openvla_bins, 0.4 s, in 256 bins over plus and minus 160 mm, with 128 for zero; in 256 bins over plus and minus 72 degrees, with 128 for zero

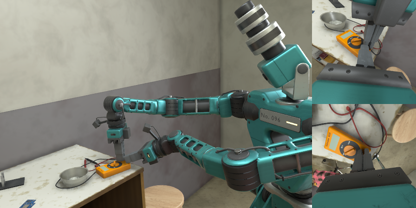R -135 203 999, 9 97 21, 18 -22 96, 6. L -103 204 976, -86 36 36, 30 -22 93, 0. Camera 439, -6 -98 -21

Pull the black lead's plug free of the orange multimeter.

128 121 126 128 128 128 0 128 128 128 128 128 128 1
